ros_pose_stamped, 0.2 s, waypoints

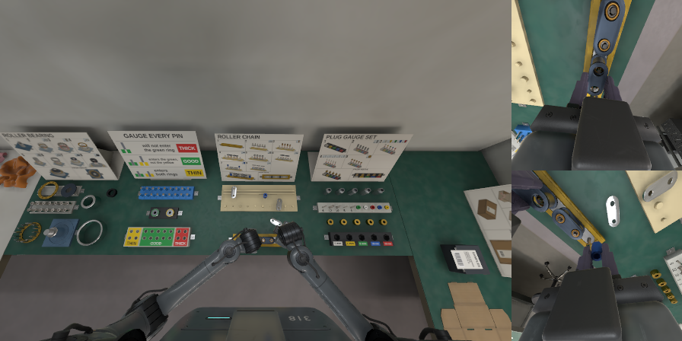R 226 -119 111, 0 0 -100, 86 -50 0, 21. L 202 22 71, -1 1 -100, -100 -1 1, 32. Base. Head 0 69. Camera 216 0 950, 36 0 -93, 0 -100 0
right_pose: {position: {x: 0.2263, y: -0.1189, z: 0.1113}, orientation: {x: 0.867, y: 0.498, z: -0.001, w: 0.000}}
right_gripper: {position: 0.0207}
left_pose: {position: {x: 0.2016, y: 0.0222, z: 0.0712}, orientation: {x: -0.709, y: 0.705, z: 0.006, w: 0.001}}
left_gripper: {position: 0.0320}
base: {forward: 0.0000, left: 0.0000, turn_left: 0.000}
head: {pan: 0.000, tilt: 1.198}

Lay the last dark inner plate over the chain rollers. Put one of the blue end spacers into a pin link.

right_pose: {position: {x: 0.2262, y: -0.1188, z: 0.1113}, orientation: {x: 0.867, y: 0.498, z: -0.001, w: 0.000}}
right_gripper: {position: 0.0141}
left_pose: {position: {x: 0.2016, y: 0.0222, z: 0.0632}, orientation: {x: -0.709, y: 0.705, z: 0.006, w: 0.001}}
left_gripper: {position: 0.0241}
base: {forward: -0.0001, left: 0.0002, turn_left: 0.000}
